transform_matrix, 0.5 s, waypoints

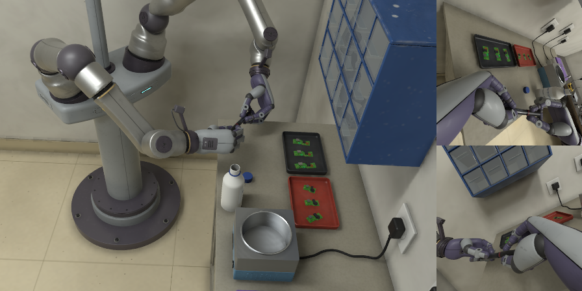R 640 45 90, -29 86 -42, 91 39 16, 0, tips 16 38 137, 23 60 136, 6 37 99, -11 31 88. L 618 118 83, 13 -96 -25, -76 -26 60, 2, tips 18 -39 136, 23 -56 136, 6 -59 138, -11 -30 85. Camera 1283 -655 952, -51 50 -70, 67 74 5
right matrix: -0.299 0.908 -0.294 0.640 0.337 0.388 0.858 0.045 0.893 0.158 -0.422 0.090; gripper: 0.000; thumb: 0.016 0.038 0.137; index: 0.023 0.060 0.136; middle: 0.006 0.037 0.099; ring: -0.011 0.031 0.088
left matrix: 0.639 -0.759 0.126 0.618 -0.115 -0.256 -0.960 0.118 0.761 0.598 -0.251 0.083; gripper: 0.002; thumb: 0.018 -0.039 0.136; index: 0.023 -0.056 0.136; middle: 0.006 -0.059 0.138; ring: -0.011 -0.030 0.085

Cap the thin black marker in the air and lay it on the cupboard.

right matrix: -0.299 0.912 -0.281 0.640 0.348 0.379 0.858 0.045 0.889 0.158 -0.431 0.091; thumb: 0.018 0.056 0.131; index: 0.022 0.052 0.132; middle: 0.005 0.036 0.099
left matrix: 0.638 -0.758 0.135 0.618 -0.103 -0.258 -0.961 0.118 0.763 0.599 -0.243 0.084; gripper: 0.000; thumb: 0.019 -0.063 0.126; index: 0.022 -0.047 0.132; middle: 0.005 -0.043 0.129; ring: -0.011 -0.028 0.076
